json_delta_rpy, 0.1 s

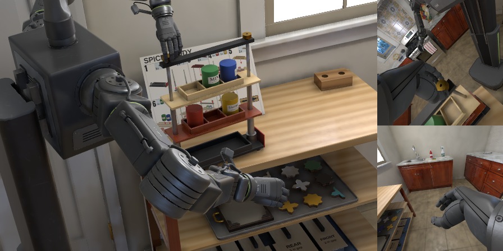R 371 -329 303, 46 54 -71, 77 -64 0, 24, tips 13 21 104, 18 58 106, 3 58 105, -11 58 103, -23 60 91. L 441 251 423, 0 0 -100, 31 95 0, 22, tips 13 -23 104, 18 -58 105, 3 -57 105, -11 -53 102, -23 -55 92. Base. Camera -359 -1280 1234, 41 74 -52, 84 -53 -9

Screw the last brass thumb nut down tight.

{"left": {"rotation": {"roll": -0.1, "pitch": 0.1, "yaw": 2.4}, "grip": 0.11, "thumb": {"thumb_x": -0.5, "thumb_y": 8.6, "thumb_z": 2.5}, "index": {"index_x": 0.5, "index_y": -5.0, "index_z": 1.5}, "middle": {"middle_x": -0.4, "middle_y": -3.0, "middle_z": 1.0}}}
